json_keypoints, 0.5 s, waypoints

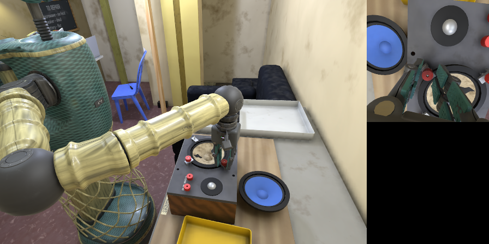R 791 -140 1036, -1 0 -100, -99 12 1, 30. Base. Camera 854 -664 1551, -30 78 -56, 95 31 -8
{"arm": {"points": [792.0, -139.6, 1155.7, 815.4, -142.6, 1035.5, 766.3, -136.8, 1035.9]}, "base": [0.0, 0.0, 0.000]}

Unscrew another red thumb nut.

{"arm": {"points": [791.6, -138.9, 1153.4, 800.8, -139.9, 1033.4, 780.9, -137.9, 1033.5]}, "base": [0.3, 0.0, 0.000]}
